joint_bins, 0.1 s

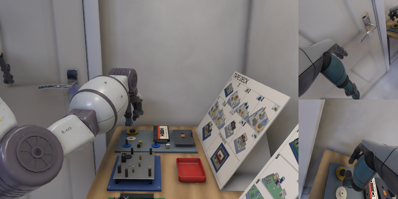R joints 19 35 2 95 34 -62 2, 683 -479 854, 9 0 -100, 100 -1 9, 12, tips 24 35 133, 26 81 135, 9 54 93. L joints 15 -13 -39 140 -33 -115 14, 412 -63 1054, 0 0 -100, -100 0 0, 119, tips 21 13 152, 30 -130 154, 6 -130 154. Torso joints 552. Camera -201 -844 1215, 92 30 -26, 31 -95 -1

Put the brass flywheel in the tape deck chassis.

127 127 128 126 128 130 127 12 128 128 128 128 127 128 128 128 128 128 128 128 128 128 128 128 255 128 128 128 128 128 128 128 128 128 128
